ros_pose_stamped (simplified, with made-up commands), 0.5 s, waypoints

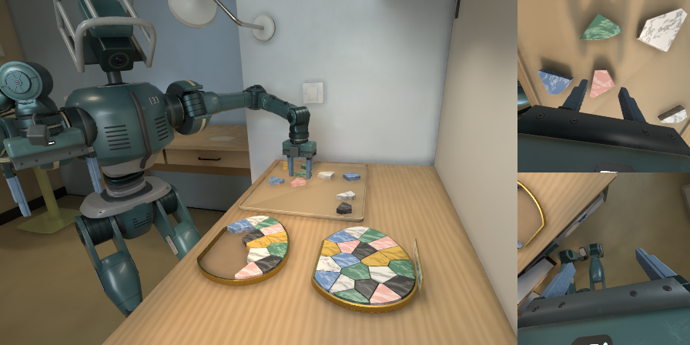R 340 -257 229, 0 0 -100, 0 -100 0, 110. L 329 459 45, 0 0 -100, 98 22 0, 57. Base. Camera 980 -355 444, -68 64 -35, 70 71 -7
right_pose: {position: {x: 0.3404, y: -0.2568, z: 0.2286}, orientation: {x: -1.000, y: 0.000, z: 0.000, w: 0.000}}
right_gripper: {position: 0.1100}
left_pose: {position: {x: 0.3287, y: 0.4594, z: 0.0453}, orientation: {x: -0.624, y: -0.781, z: 0.002, w: 0.001}}
left_gripper: {position: 0.0566}
base: {forward: 0.0000, left: 0.0000, turn_left: 0.000}

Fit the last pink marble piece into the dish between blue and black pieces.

right_pose: {position: {x: 0.3402, y: -0.2569, z: 0.2287}, orientation: {x: -1.000, y: 0.000, z: 0.000, w: 0.000}}
left_pose: {position: {x: 0.3295, y: 0.4595, z: 0.0276}, orientation: {x: -0.621, y: -0.784, z: -0.003, w: -0.002}}
left_gripper: {position: 0.0526}
